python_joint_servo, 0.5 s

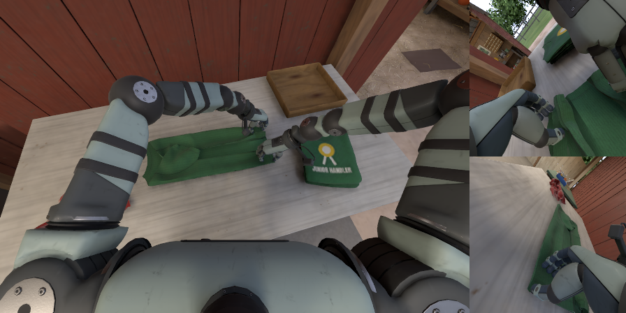R joints 119 32 22 111 -2 -18 -101, 423 -127 817, 0 1 -100, 5 100 1, 32, tips 12 17 105, 18 61 106, 3 61 105, -11 62 102. L joints 101 -2 46 68 14 -14 -67, 557 -94 820, 0 0 -100, -42 91 0, 34, tips 12 -16 105, 18 -62 106, 3 -62 105, -10 -63 102. Torso joints 697. Base. Head 0 62. Camera 119 -1 1411, 47 0 -88, 0 -100 0
right.servo_j([2.069, 0.552, 0.389, 1.931, -0.036, -0.306, -1.767])
right.gripper.move(0.032)
right.move_thumb(0.012, 0.017, 0.105)
right.move_index(0.018, 0.061, 0.106)
right.move_middle(0.003, 0.061, 0.105)
right.move_ring(-0.011, 0.062, 0.102)
left.servo_j([1.754, -0.033, 0.810, 1.194, 0.236, -0.242, -1.173])
left.gripper.move(0.034)
left.move_thumb(0.012, -0.016, 0.105)
left.move_index(0.018, -0.062, 0.106)
left.move_middle(0.003, -0.062, 0.105)
left.move_ring(-0.010, -0.063, 0.102)
torso.move(0.697)
base.move(0.000, 0.000, 0.000)
head.move(0.001, 1.082)

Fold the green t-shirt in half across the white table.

right.servo_j([2.058, 0.542, 0.397, 1.928, -0.038, -0.296, -1.760])
right.gripper.move(0.007)
right.move_thumb(0.014, 0.034, 0.100)
right.move_index(0.018, 0.051, 0.103)
right.move_middle(0.003, 0.056, 0.104)
right.move_ring(-0.011, 0.055, 0.102)
left.servo_j([1.753, -0.018, 0.804, 1.215, 0.228, -0.229, -1.178])
left.gripper.move(0.008)
left.move_thumb(0.014, -0.033, 0.101)
left.move_index(0.018, -0.052, 0.104)
left.move_middle(0.003, -0.057, 0.104)
left.move_ring(-0.010, -0.055, 0.102)
